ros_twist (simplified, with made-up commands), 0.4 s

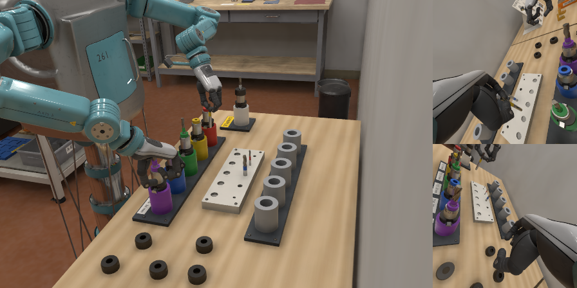R 414 -324 192, 0 0 -100, 71 71 0, 13, tips 17 27 106, 17 66 108, 6 44 74. L 405 36 218, 0 0 -100, -82 57 0, 0, tips 18 -35 106, 19 -54 107, 7 -45 63. Base. Camera 805 -1007 702, -31 83 -47, 95 32 -6

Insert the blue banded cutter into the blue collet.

right_twist: {linear: {x: 0.040, y: 0.130, z: -0.026}, angular: {x: 0.00, y: 0.00, z: -0.12}}
right_gripper: {position: 0.013}
right_thumb: {thumb_x: 0.000, thumb_y: 0.000, thumb_z: 0.000}
right_index: {index_x: 0.000, index_y: 0.000, index_z: 0.000}
right_middle: {middle_x: 0.000, middle_y: 0.000, middle_z: 0.000}
left_twist: {linear: {x: -0.086, y: 0.077, z: -0.002}, angular: {x: 0.00, y: 0.00, z: 0.00}}
left_gripper: {position: 0.000}
left_thumb: {thumb_x: 0.000, thumb_y: 0.000, thumb_z: 0.000}
left_index: {index_x: 0.000, index_y: 0.000, index_z: 0.000}
left_middle: {middle_x: 0.000, middle_y: 0.000, middle_z: 0.000}
cmd_vel: {linear: {x: 0.000, y: 0.000}, angular: {z: 0.000}}
